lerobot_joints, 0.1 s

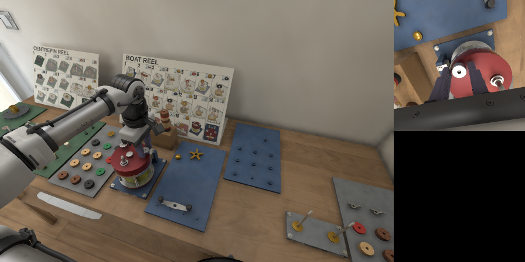R joints -98 101 86 110 -102 -89 -99, 586 313 138, 0 0 -100, -100 5 0, 31. Torso joints 645. Base. Head 18 43. Camera 249 26 602, 70 23 -68, 31 -95 0
{"j1.pos": -98.0, "j2.pos": 101.2, "j3.pos": 86.5, "j4.pos": 109.8, "j5.pos": -101.5, "j6.pos": -89.3, "j7.pos": -99.4, "grip.pos": 28, "t1.pos": 645.3, "forward.pos": 0.0, "left.pos": 0.0, "turn_left.pos": 0.0, "pan.pos": 18.0, "tilt.pos": 42.9}

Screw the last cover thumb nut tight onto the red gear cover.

{"j1.pos": -98.3, "j2.pos": 103.3, "j3.pos": 87.8, "j4.pos": 109.7, "j5.pos": -103.4, "j6.pos": -87.2, "j7.pos": -126.7, "grip.pos": 28, "t1.pos": 645.4, "forward.pos": -0.1, "left.pos": 0.1, "turn_left.pos": 0.0, "pan.pos": 17.9, "tilt.pos": 43.0}
